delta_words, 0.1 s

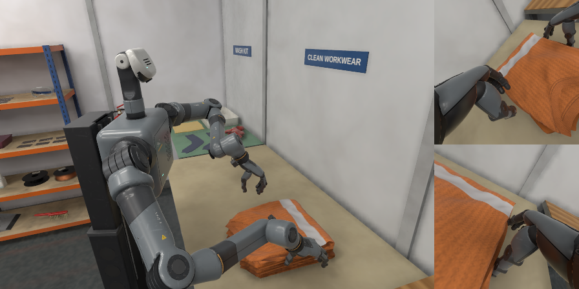R 255 736 702, -3 98 21, 98 -1 18, 96, tips 17 -11 123, 29 105 124, 6 105 125, -18 105 121. L 109 601 949, -15 99 0, -99 -15 -5, 40, tips 17 -18 123, 26 -75 124, 6 -75 124, -15 -75 121. Base. Camera 791, -2 38 92, 100 6 0

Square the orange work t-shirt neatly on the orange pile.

R left 3 away 4 tipaway 0t500500500i500500500m500499500r500500500 L right 0t500500500i500500500m500500500r500500500 B500500500
